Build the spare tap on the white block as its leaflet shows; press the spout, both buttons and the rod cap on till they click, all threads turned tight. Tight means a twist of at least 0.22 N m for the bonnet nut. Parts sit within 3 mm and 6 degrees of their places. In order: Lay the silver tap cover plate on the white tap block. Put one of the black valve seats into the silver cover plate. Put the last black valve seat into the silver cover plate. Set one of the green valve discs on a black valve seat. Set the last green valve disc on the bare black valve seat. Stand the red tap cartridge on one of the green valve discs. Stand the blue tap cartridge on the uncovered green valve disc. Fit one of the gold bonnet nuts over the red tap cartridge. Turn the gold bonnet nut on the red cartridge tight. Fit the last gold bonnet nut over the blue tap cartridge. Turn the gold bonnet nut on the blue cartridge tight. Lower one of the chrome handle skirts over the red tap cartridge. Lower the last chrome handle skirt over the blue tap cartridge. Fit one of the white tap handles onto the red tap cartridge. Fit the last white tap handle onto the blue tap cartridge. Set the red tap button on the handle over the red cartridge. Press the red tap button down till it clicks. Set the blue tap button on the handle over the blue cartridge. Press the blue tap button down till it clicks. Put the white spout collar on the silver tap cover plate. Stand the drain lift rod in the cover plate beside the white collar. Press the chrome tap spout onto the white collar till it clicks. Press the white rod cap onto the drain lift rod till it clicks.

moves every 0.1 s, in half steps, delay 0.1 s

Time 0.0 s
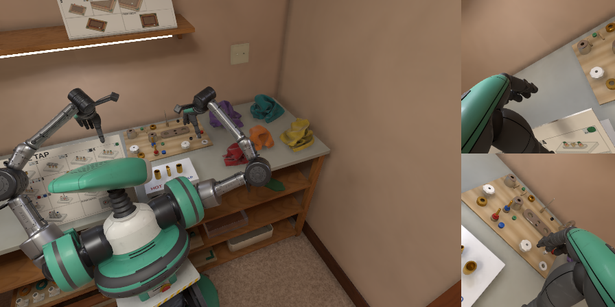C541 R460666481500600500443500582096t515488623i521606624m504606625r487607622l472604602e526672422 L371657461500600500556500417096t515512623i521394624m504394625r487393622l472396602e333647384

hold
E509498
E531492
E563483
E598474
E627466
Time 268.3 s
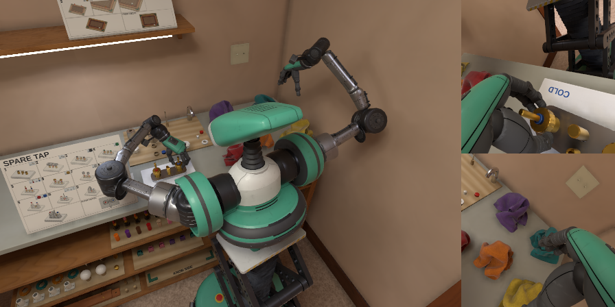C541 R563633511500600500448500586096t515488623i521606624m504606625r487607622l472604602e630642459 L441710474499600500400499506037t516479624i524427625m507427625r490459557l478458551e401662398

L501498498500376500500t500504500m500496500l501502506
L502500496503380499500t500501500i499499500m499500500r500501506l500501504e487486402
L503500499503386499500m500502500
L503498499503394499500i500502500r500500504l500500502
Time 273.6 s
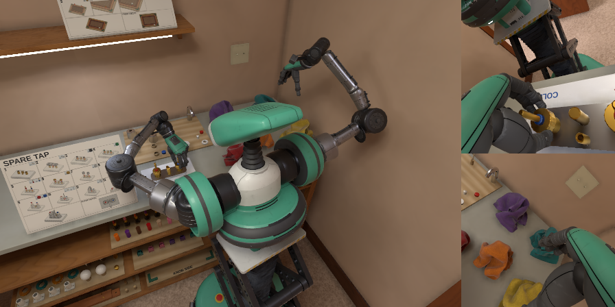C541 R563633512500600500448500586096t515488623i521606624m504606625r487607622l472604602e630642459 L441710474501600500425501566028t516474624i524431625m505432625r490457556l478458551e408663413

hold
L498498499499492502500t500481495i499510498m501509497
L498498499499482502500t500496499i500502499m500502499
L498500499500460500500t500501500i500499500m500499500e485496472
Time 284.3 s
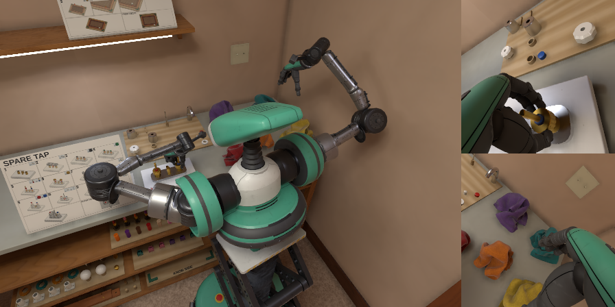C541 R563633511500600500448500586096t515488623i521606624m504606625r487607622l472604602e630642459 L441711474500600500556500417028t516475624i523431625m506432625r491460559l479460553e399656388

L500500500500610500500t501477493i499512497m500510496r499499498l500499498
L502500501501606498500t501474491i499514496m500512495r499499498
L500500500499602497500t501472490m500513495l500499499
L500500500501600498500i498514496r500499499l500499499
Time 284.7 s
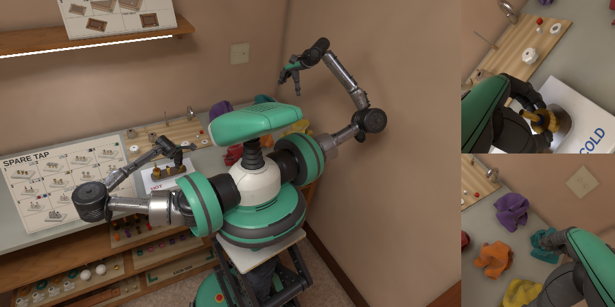C541 R563633511500600500448500586096t515488623i521606624m504606625r487607622l472604602e630642459 L441711474500600499485499401028t515475624i524431625m506432625r490458556l478459552e398658374

L500500500501600498500r500498499
L502500501501600498500e499506529
L502500501500602500500
L500500500500608500500
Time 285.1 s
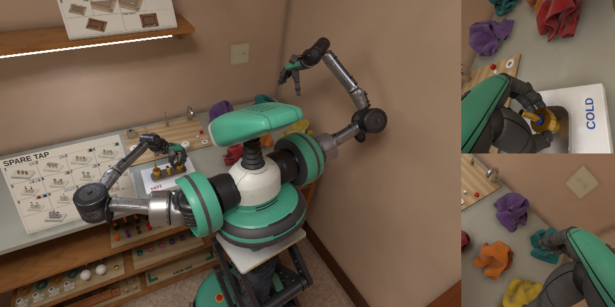C541 R563633511500600500448500586096t515488623i521606624m504606625r487607622l472604602e631642459 L441711474499600500426500433028t516474624i523431625m506432625r490457556l478458551e398660379

L500500500500614500500
L500498500498618499500e518508598
L500498500500618500500
L500498500500612500500t501476492i499513496m500511496e532498597
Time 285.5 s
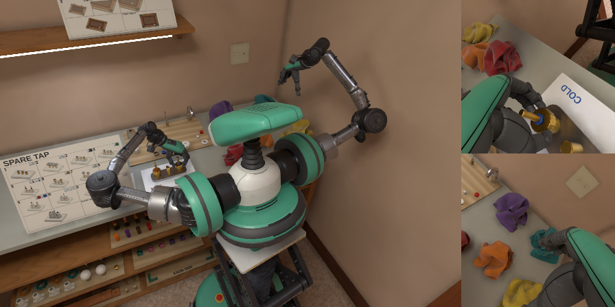C541 R563634512500600500448500586096t515488623i521606624m504606625r487607622l472604602e630642459 L441711474500600500400500507028t516474624i523431625m506432625r490457556l478458551e401663398

L498498499500602500500t500481495i499511497m500509497
L498498499500586500500t500478494i499512497m500510497
L498498499500566500500t499481495i499511498m500509497
L498498499499538502500e515492528
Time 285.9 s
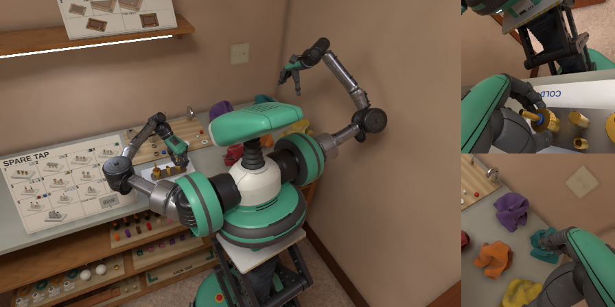C541 R563634511500600500448500586096t515488623i521606624m504606625r487607622l472604602e631642459 L441711474501600500420500559028t515474624i523431625m506432625r490457556l478458551e406663410

Li499511497
hold
L498498499500500500500t502478494i499513497m500512496
Lt502475492i499514496m500513495
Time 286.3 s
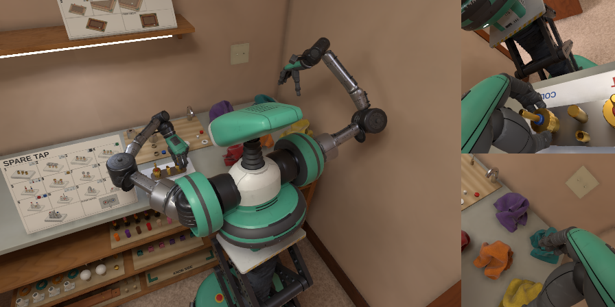C541 R563633511500600500448500586096t515488623i521606624m504606625r487607622l472604602e630642459 L441711474500600500427500568028t514474624i524431625m506431625r490457556l478458551e408662414

Lt503473490i498515495m500514494
Lt502479494i498512497m500511496
L499498497500492500500t500493498i499504499m500504499
L499498497500482500500t500501500i500499500m500499500
L498500499500464500500t500501500i500499500m500499500
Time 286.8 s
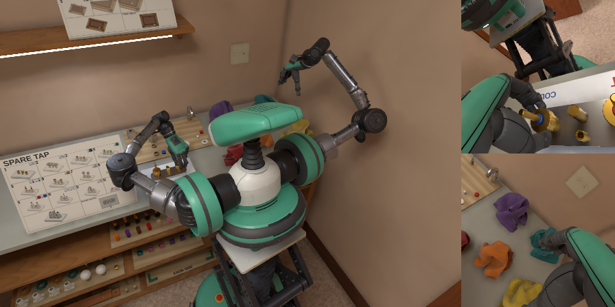C541 R563633511500600500448500586096t515488623i521606624m504606625r487607622l472604602e630642459 L441711474500600500425500566030t514475624i523431625m506431626r490457556l478458551e407662413

L500500500500444500500t501501500i500498500m500498500
L500500500500418500500t501502500i500497500m500498500e471500434
L501500498499400502500t501506500i500494500m500495500r500501501l500501501
L499500497502390501500t501506500i500494500r500501502
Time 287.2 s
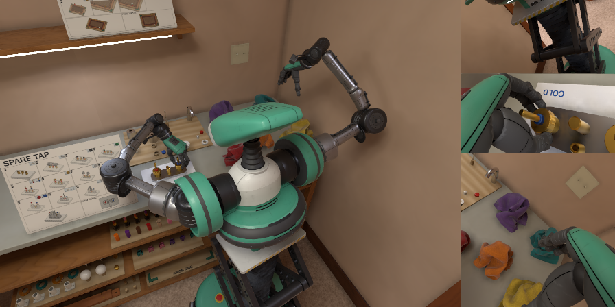C541 R563633511500600500448500586096t515488623i521606624m504606625r487607622l472604602e631642460 L441711474500600500404500527035t514477624i524428625m506428626r490457556l478458551e402662401

L501502498502388501500i500497500r500502506l501502505e472494399
L501500498502386501500r500501504l501501504
L503498499500388500500i500501500r500502507l501501506
L503498499503392499500r500501505e495484421
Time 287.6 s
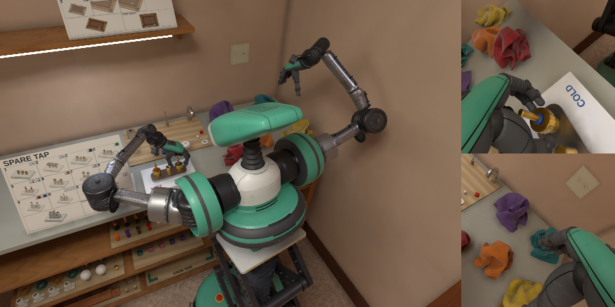C541 R563634511500600500448500586096t515488623i521606624m504606625r487607622l472604602e630642459 L441711474499600499408499460044t515482624i524423625m506424626r490459560l479460555e398662387

L503498499503398499500l500501504
L501498498502402501500r500500502l500500502
L500500500500406500500l500500501
L502500501502414501500
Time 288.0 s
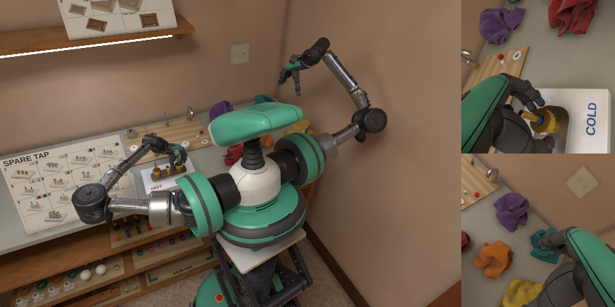C541 R563633511500600500448500586096t515488623i521606624m504606625r487607622l472604602e631642460 L441711474499600499465499406044t515483624i524424625m506424626r490460565l478461559e398658374

L502498501502428501500e499488511
L500498500502452501500
L499498502500478500500
L499500502500494500500
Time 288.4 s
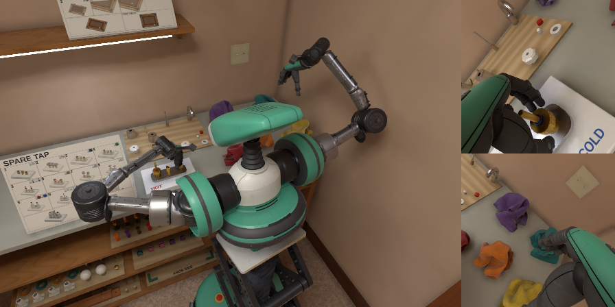C541 R563634511500600500448500586096t515488623i521606624m504606625r487607622l472604602e630642459 L441711474500600500507500400044t515483624i524424625m506424626r490460566l478461560e398657376

L500500500
hold
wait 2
Lt500497500i500504500m501504499
Lt500495500i500505500m501506499
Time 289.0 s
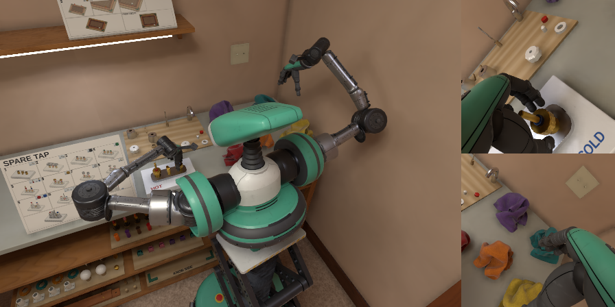C541 R563633511500600500448500586096t515488623i521606624m504606625r487607622l472604602e630642459 L441711474500600500508500400044t515483624i524424625m506424626r490460566l478461560e398657376

Li500505500
Lt500496500i500505500m500505500
Lt500497500i500505500m500504500
Lt500497500i500505500m500504500
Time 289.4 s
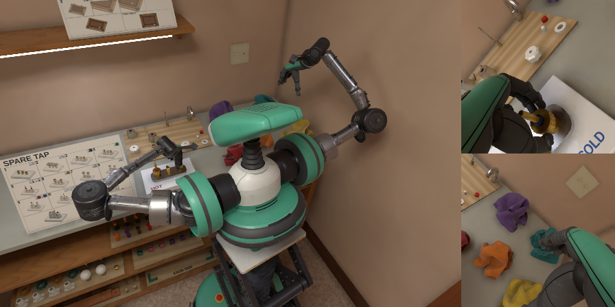C541 R563633511500600500448500586096t515488623i521606624m504606625r487607622l472604602e630642459 L441711474500600500508500400033t515478624i524430626m507430625r490460566l478461560e398657376

Lt500501500i500501500m499500500
Lt501489497i499506498m499505498r500500499l500500499
Lt502477493i499511496m499510496r500500497l501500497
Lt503470491i498515496m500513495
L500498500500504500500t503473491i498514496r500500497
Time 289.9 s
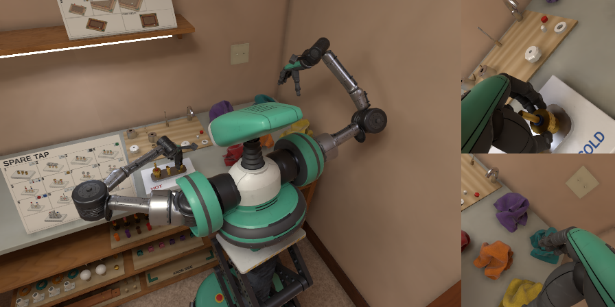C541 R563633511500600500448500586096t515488623i521606624m504606625r487607622l472604602e630642459 L441711474500600500508500400028t515475624i524432625m506433625r490460563l479461557e398657376

L500498500500522500500t503472491i498515496m500513495r500500497l501500498
L500500500498544499500l501500498
L500500500498568499500r500500497l500500498
L503500499500584500500r500500497l500500498
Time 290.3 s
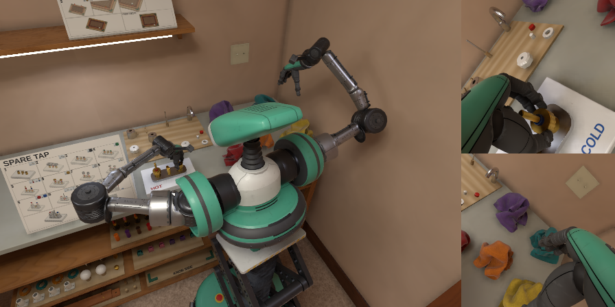C541 R563633511500600500448500586096t515488623i521606624m504606625r487607622l472604602e630642459 L441711474500600499481499402027t516475624i524432625m506433624r490460561l479461555e398658374

L503500499501582498500
L503500499501568498500t501472490r500499497l500499498e500502518
L503498499501540498500
hold
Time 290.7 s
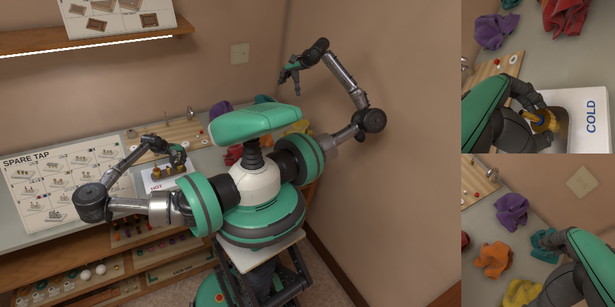C541 R563633511500600500448500586096t515488623i521606624m504606625r487607622l472604602e630642459 L441711474500600500440500420027t517475624i524433625m506433624r490459557l479460552e398659376

L503498499500504500500r499499499l500499499
hold
hold
L501498498500496500500t499479494i498512497m500510497r500499499
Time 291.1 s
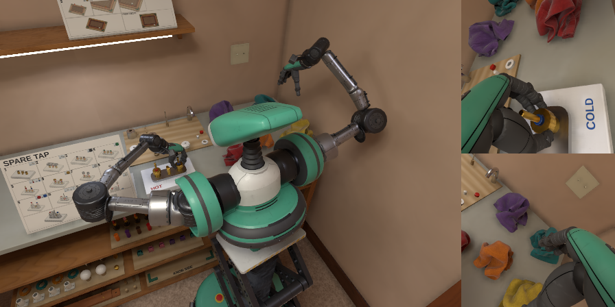C541 R563633511500600500448500586096t515488623i521606624m504606625r487607622l472604602e630642459 L441711474500600500438500421027t517475624i524433625m506433624r490459557l478459552e398659377

L501498498500488500500t500493498i499504499m500503499r501500500
L499498497499478502500t500501500i500499500m500499500
L499498497499472502500t501501500i500499500r500501500
L499498497502478501500t501502500i500498500m500499500
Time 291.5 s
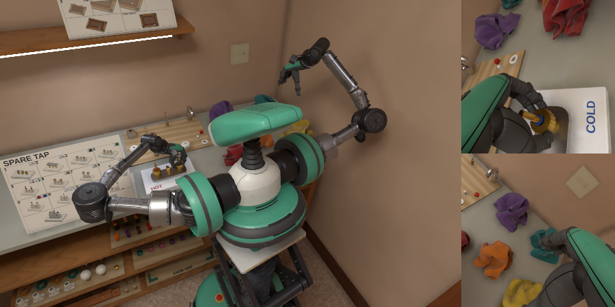C541 R563633511500600500448500586096t515488623i521606624m504606625r487607622l472604602e630642459 L441711474500600499449499414031t516477624i525430626m506431625r491459557l478459552e398658375

Lt501502500i500498500m500499500
Lt500505500i500495500m500495500r500500502l500501501
Lt499505500i499494499m500493499r500500504
Li499496500m500494500r500499505l500502505
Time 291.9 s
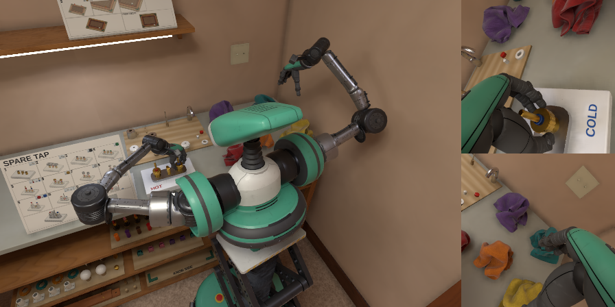C541 R563633511500600500448500586096t515488623i521606624m504606625r487607622l472604602e630642459 L441711474500600500453500412040t516481624i524426625m506426625r490459558l478460552e398658374

Lm500498500r500501506
Lt499494500i500504500m500504500r500501506l501501506
Lt499495500i500505500m500504500l501500504
Li500505500m500504500
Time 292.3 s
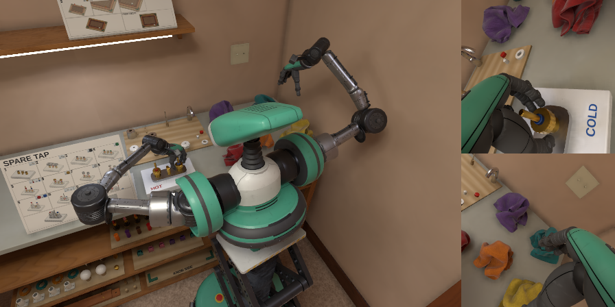C541 R563633511500600500448500586096t515488623i521606624m504606625r487607622l472604602e630642459 L441711474500600500453500412037t515478624i524427625m506427625r490460565l479461558e398658374

Lt500497500i500505500m500504500
Lt500497500i500505500m500504500
Li500500499m500504500
Lt500501500m500504500
Lt500493499i499506499m500503499
Lt502479495i498513498m500509497r500500498l500500498
Lt502477493i498514497m500510496r500500497
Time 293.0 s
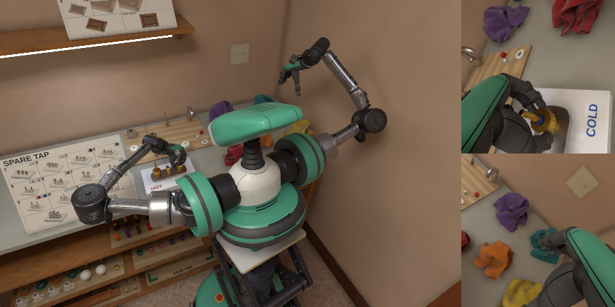C541 R563633511500600500448500586096t515488623i521606624m504606625r487607622l472604602e630642459 L441711474500600500453500412030t515475624i524430625m506431625r490460566l479461559e398658374

Lt502476492i499514496m500511495l501500497
Lt503475492i499515496m500512496r500500497l501499497
Lt503475492i498515496m500512496r500500497
Lt503474491i497515496l500500498
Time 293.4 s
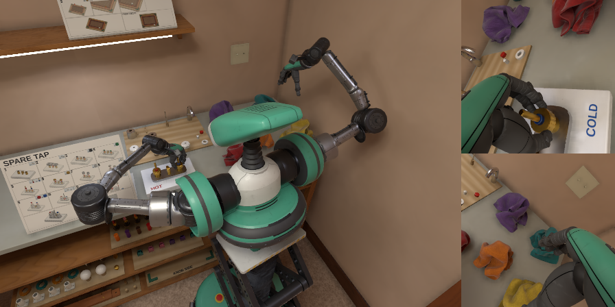C541 R563633511500600500448500586096t515488623i521606624m504606625r487607622l472604602e630642459 L441711474500600500453500412028t515474624i525431625m506432625r490460562l479460555e398658374

Lt503473490m500512495r500500497l500500498
Lt503472490i498516495m500513495l500500498
Li498517495r500499497l500499498
L501500498t503471490l500499498
Lt504471489m499514495
L499500497t504470488i497518494m499514494r499499499l500499499
Lt505466486i497520494m499516493r499499499l500499499
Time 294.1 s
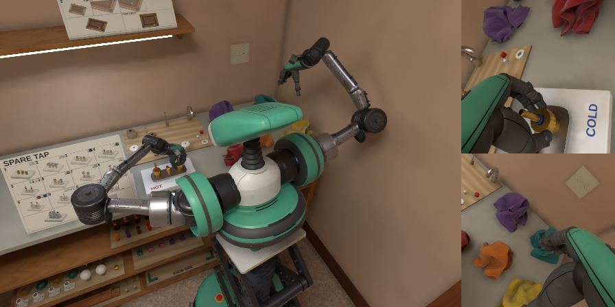C541 R563633511500600500448500586096t515488623i521606624m504606625r487607622l472604602e630642459 L441711474500600500453500412027t515473624i524431625m505432625r490459557l478459551e398658374

hold
Lt505466485i497521493m500517493r500499499
L500500500498508499500r500498499
L501500498498516499500
L501500498500522500500
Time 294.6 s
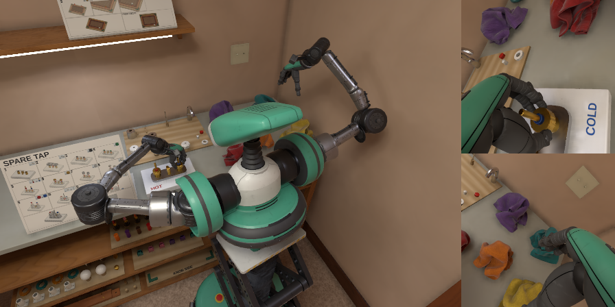C541 R563633511500600500448500586096t515488623i521606624m504606625r487607622l472604602e630642459 L441711474500600500450500413027t516473624i525431625m505432625r490457556l478458551e398659374

L501500498500528500500
L501500498500532500500
L504500497500534500500
L504498497500536500500t500467486
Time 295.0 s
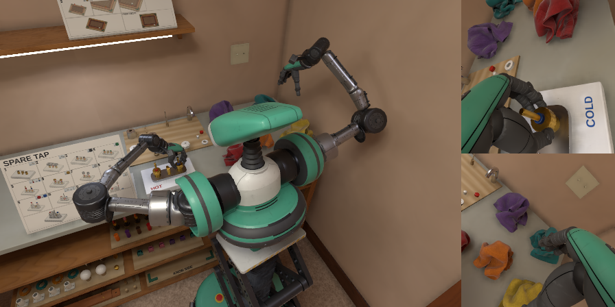C541 R563633512500600500448500586096t515488623i521606624m504606625r487607622l472604602e630642459 L441711474500600500432501426026t519473624i524431625m505432625r490457556l478458551e398660377

L504498497498536499500e501500525
L504498497498528499500
L502498496500518500500
L503498495500514500500t498467486m501515494
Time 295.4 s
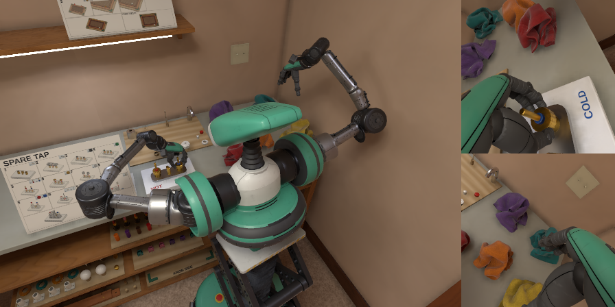C541 R563634512500600500448500586096t515488623i521606624m504606625r487607622l472604602e630642459 L441711474501600500420501440026t519473624i524431625m505433625r490457556l478458551e398660381

L504498496499514502500
L504498497499514502500
L502498496500514500500
L503500495500514500500t497467486
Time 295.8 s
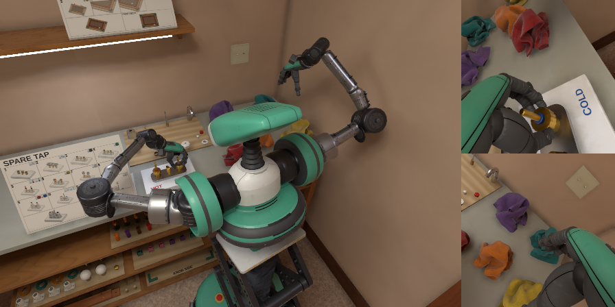C541 R563633512500600500448500586096t515488623i521606624m504606625r487607622l472604602e630642459 L441711474500600500416500446026t519473624i524431625m505433625r490457556l478458551e398660382

L503500495500514500500
L503498495498514499500
L502498496498514499500
L501498498500496500500t496467486
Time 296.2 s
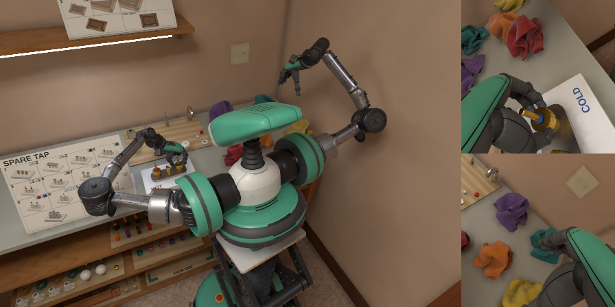C541 R563634512500600500448500586096t515488623i521606624m504606625r487607622l472604602e630642459 L441711474501600500411501454026t518473624i524431625m505432625r490457556l478458551e398661384

L501498498502492501500
hold
hold
hold
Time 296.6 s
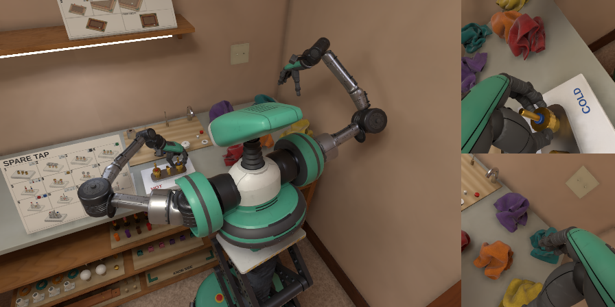C541 R563633511500600500448500586096t515488623i521606624m504606625r487607622l472604602e630642459 L441711474501600501413501450026t517473624i525431625m505432625r490457556l478458551e398661383

L501498498500504500500
L501498498500510500500
L501498498500514500500
L500498500500516500500
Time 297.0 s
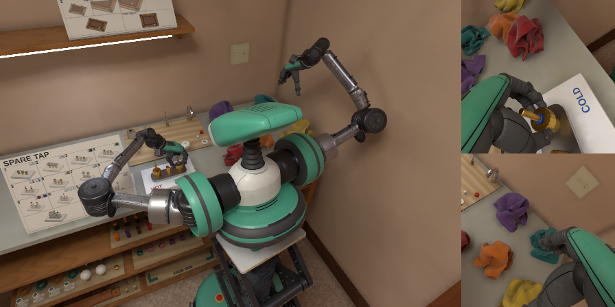C541 R563633511500600500448500586096t515488623i521606624m504606625r487607622l472604602e630642459 L441711474501600501412501453026t517473624i524431625m505432625r490457556l478458551e398661383

L501498498500516500500t496467486
L501498498500500500500
hold
hold
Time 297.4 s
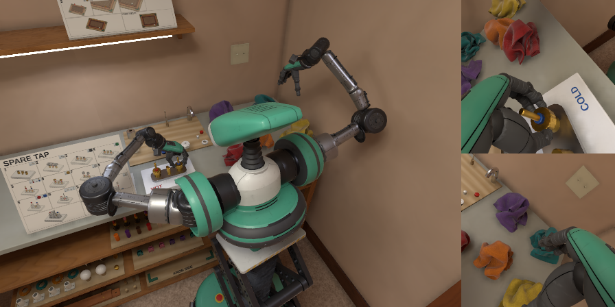C541 R563634512500600500448500586096t515488623i521606624m504606625r487607622l472604602e630642459 L441711474501600501410501456026t516473624i524431625m505432625r490457556l478458551e398662385

hold
hold
R496500494 Lt498471488i497520493m500514494
R491500487 Lt498486496i499509498m500507498
R482498478 L500492500t500501500i500499500m500499500
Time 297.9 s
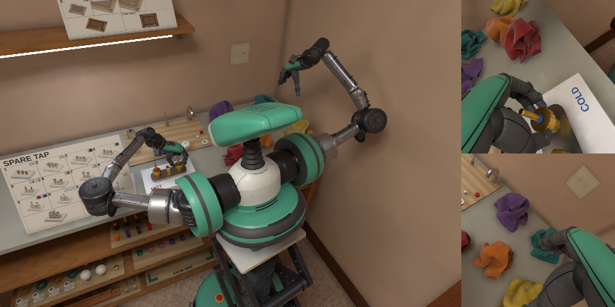C541 R562634510500600500448500586096t515488623i521606624m504606625r487607622l472604602e630641459 L441711474501600501410501456027t516473624i525431625m505432625r490457556l478458551e398662384

R475498470 L500486500
R470500462 L500470500t500501500i500498500m500498500
R467500459 L501456498t500501500i500498500m500498500
R465500458 L501440498t500504500i500496500m500496500r500501501l500500501
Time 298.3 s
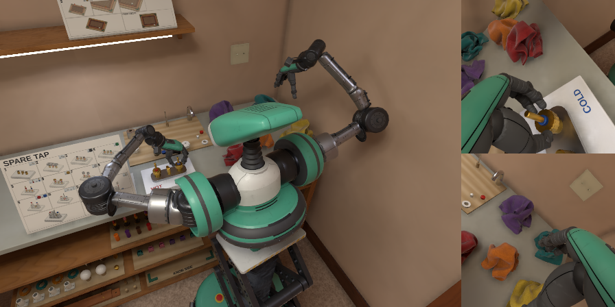C541 R557634505500600501448500586096t515488623i521606624m504606625r487607622l472604602e630639457 L441707474501600501410501456030t516475624i525429625m505430625r490457556l478458551e398661384

R465500458 L500432500t499508500i499494500m501494500r500503503l500502504
R468500462 L499430502i499497500m501496500r500502506l500501503e503474504
R471500465 L500440500r500500505l501502505e503476504
R479498474 L501456498t500501501r500500503l500500503e503480504
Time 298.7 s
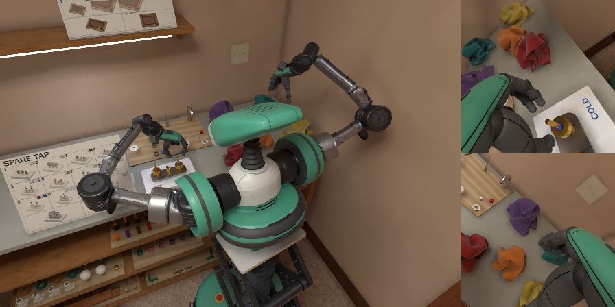C541 R550634496500600501448500586096t515488623i521606624m504606625r487607622l472604602e630634454 L441694474501600501410501456043t515482624i524424626m506425625r490459560l478460554e398657385

R486500484 L500472500r500500502l500500503
R493498492 L500486500r500500502l500500502
Lr500500502
L500500500r500500502
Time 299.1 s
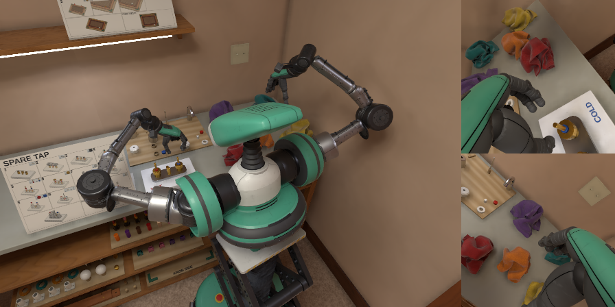C541 R547633493500600500448500586096t515488623i521606624m504606625r487607622l472604602e629632452 L441689474501600501410501457043t515482625i524424626m506425625r490459564l478460558e399654386

Lr500500502l501500501
hold
Lr500501501
Lr500501501l500501501
R500500500
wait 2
B500500498
B500499491
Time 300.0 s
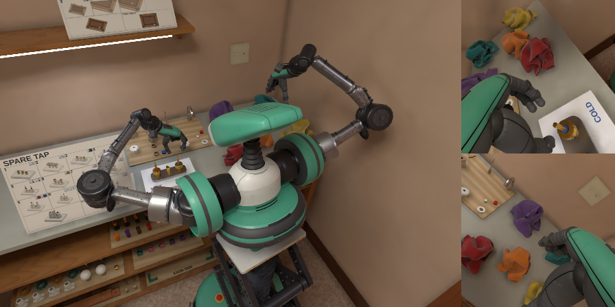C541 R547634493500600500448500586096t515488623i521606624m504606625r487607622l472604602e629632452 L441689474501600501410501457043t515482625i524424626m506425625r490460566l479461560e399654386

B501498481
L502498501 B502497470
B502497461
L501500503 B502496451
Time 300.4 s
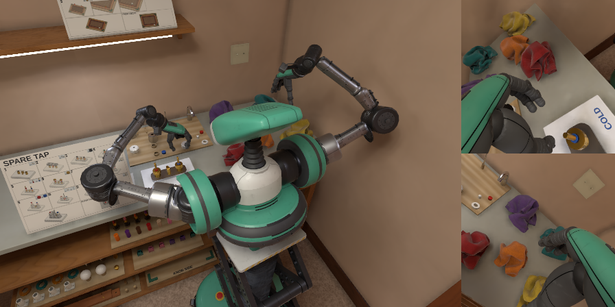C541 R556634492500600500455500589096t515488623i521606624m504606625r487607622l472604602e634632445 L448689481501600501407501464043t515482625i524424626m506425625r490460566l479461560e399654396

B502495443
B503494435
B503494429
B503493423
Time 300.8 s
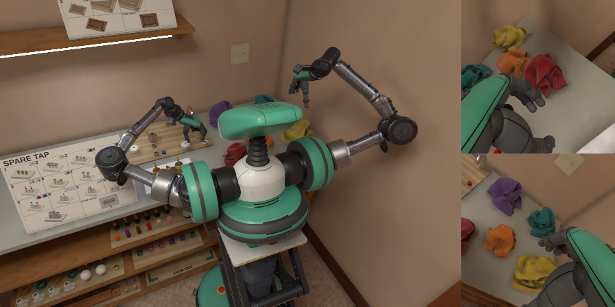C541 R574633487500600500471500596096t515488623i521606624m504606625r487607622l472604602e643632427 L466689496501600501402501481043t515482625i524424626m506425625r490460566l479461560e403654421

B503493418
B503492415
B503492414
B503492414
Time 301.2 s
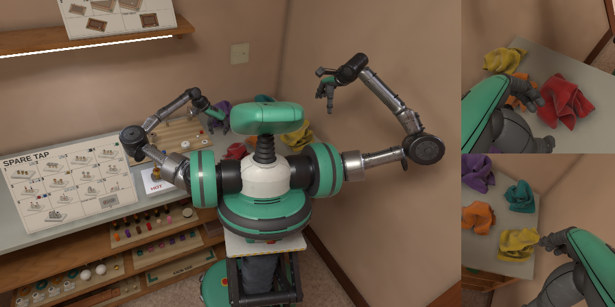C541 R594634478500600500492500600096t515488623i521606624m504606625r487607622l472604602e648632408 L490689508501600500400501501043t515482625i524424626m506425625r490460566l479461560e412654444

B504493415
B504493417
B503493420
B503493425
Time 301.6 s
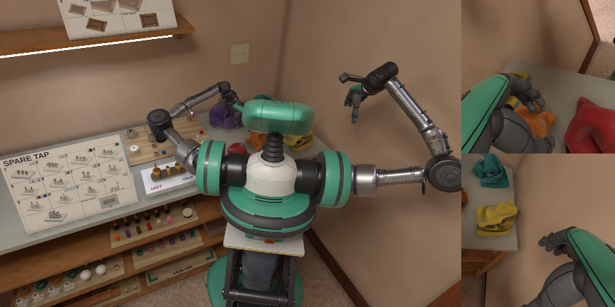C541 R615634462500600500516500599096t515488623i521606624m504606625r487607622l472604602e651632381 L521689516501600500403501525043t515482625i524424626m506425625r490460566l479461560e429654472

B503494431
B503494438
B502495446
B502496455
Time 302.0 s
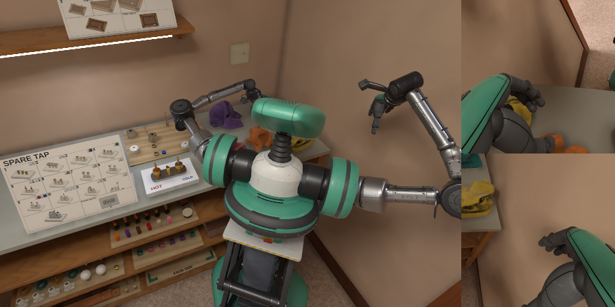C541 R628634446500600500534500594096t515488623i521606624m504606625r487607622l472604602e648632359 L546689517501600500410501543043t515482625i524424626m506425625r490460566l479461560e449654492

B501497465
B501498475
B501499485
hold
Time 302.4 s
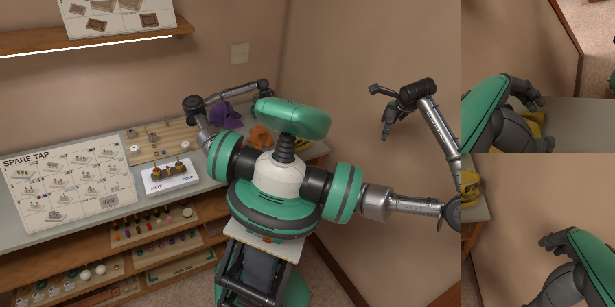C541 R634634436500600500543500590096t515488623i521606624m504606625r487607622l472604602e644632346 L559689515501600500414501551043t515482625i524424626m506425625r490460566l479461560e462654502

hold
hold
hold
hold
